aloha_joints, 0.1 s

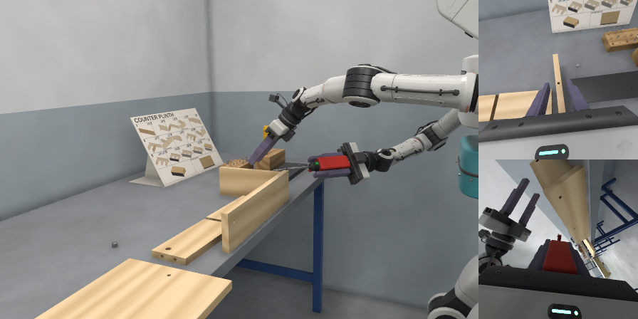R joints 38 41 -72 109 -67 -17 -114, 520 24 134, 66 75 4, -46 45 -76, 42. L joints 95 -3 -108 49 -111 58 -116, 732 -3 138, 65 1 -76, 1 -100 -1, 44. Torso joints 315. Base. Camera 206 1170 420, 44 -87 -21, -90 -44 -3
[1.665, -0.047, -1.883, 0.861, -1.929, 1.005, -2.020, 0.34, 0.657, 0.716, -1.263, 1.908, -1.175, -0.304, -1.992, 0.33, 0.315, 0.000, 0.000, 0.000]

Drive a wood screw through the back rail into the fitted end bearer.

[1.664, -0.047, -1.884, 0.862, -1.931, 1.004, -2.018, 0.34, 0.566, 0.660, -1.248, 1.913, -1.210, -0.435, -1.943, 0.25, 0.315, 0.000, 0.000, 0.000]
